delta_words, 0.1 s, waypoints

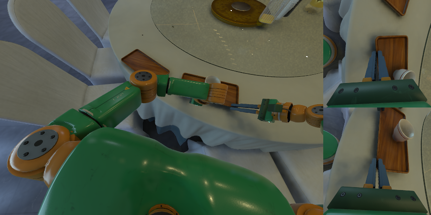R 336 453 218, -52 72 47, 28 -38 88, 6. L 127 452 284, -11 85 52, 27 -47 84, 5. Camera 488, 0 90 43, 100 0 0

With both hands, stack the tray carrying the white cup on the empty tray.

R left 1 up 1 cw 1 close 6 L near 1 tipaway 1 cw 1 close 5
